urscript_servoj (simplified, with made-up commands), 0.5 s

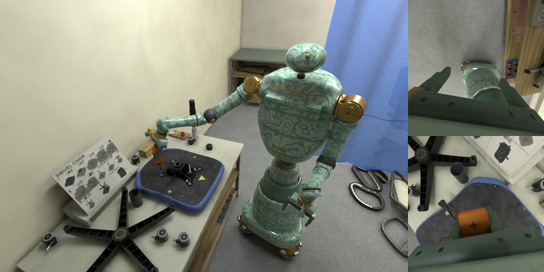R joints 38 39 13 54 57 -88 9, 532 -622 886, 41 -10 -91, -25 -97 0, 42. L joints 5 -3 0 106 55 -134 46, 364 196 779, -1 -15 -99, -8 -98 15, 110. Torso joints 368. Base. Camera 1148 309 1745, -62 -54 -57, -63 78 -5
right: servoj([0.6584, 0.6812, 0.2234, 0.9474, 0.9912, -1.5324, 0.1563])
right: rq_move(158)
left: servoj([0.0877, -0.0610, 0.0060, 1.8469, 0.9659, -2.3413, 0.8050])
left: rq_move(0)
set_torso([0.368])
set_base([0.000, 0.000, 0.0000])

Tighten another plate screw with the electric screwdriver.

right: servoj([0.6500, 0.6764, 0.2191, 0.9321, 0.9747, -1.4820, 0.1308])
right: rq_move(182)
left: servoj([0.0910, -0.0632, 0.0045, 1.8445, 0.9645, -2.3444, 0.8080])
set_base([0.000, 0.000, -0.0002])
